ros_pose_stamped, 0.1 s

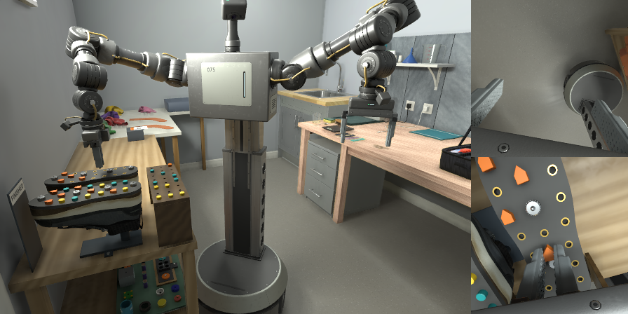R 537 -312 225, 0 1 -100, -84 -55 0, 12. L 366 516 327, 0 0 -100, 0 -100 0, 110. Base. Camera 1237 421 569, -89 -31 -34, -33 95 -1
right_pose: {position: {x: 0.5366, y: -0.3119, z: 0.2246}, orientation: {x: -0.879, y: 0.476, z: 0.002, w: 0.003}}
right_gripper: {position: 0.0123}
left_pose: {position: {x: 0.3662, y: 0.5161, z: 0.3274}, orientation: {x: 1.000, y: 0.000, z: 0.000, w: 0.000}}
left_gripper: {position: 0.1100}
base: {forward: 0.0000, left: 0.0000, turn_left: 0.000}

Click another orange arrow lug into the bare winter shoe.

right_pose: {position: {x: 0.5473, y: -0.3229, z: 0.2240}, orientation: {x: -0.904, y: 0.428, z: -0.001, w: 0.000}}
right_gripper: {position: 0.0003}
left_pose: {position: {x: 0.3663, y: 0.5163, z: 0.3275}, orientation: {x: 1.000, y: 0.000, z: 0.000, w: 0.000}}
